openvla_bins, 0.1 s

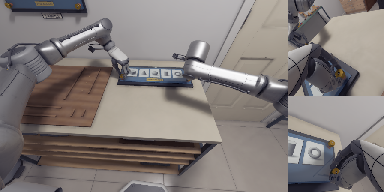R 252 -109 707, 0 66 75, 52 -64 57, 14, tips 16 36 134, 26 62 134, 7 71 136, -11 46 60. L -128 -128 726, 0 66 75, -89 -34 31, 13, tips 16 -37 133, 26 -72 136, 6 -62 134, -11 -47 60. Base. Camera 506, 0 -66 -75

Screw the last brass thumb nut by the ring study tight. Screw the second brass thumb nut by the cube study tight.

128 128 128 128 128 128 38 128 128 128 128 129 128 127 129 128 128 128 128 128 128 128 128 128 128 36 128 128 128 128 127 127 128 126 128 128 128 128 128 128 128
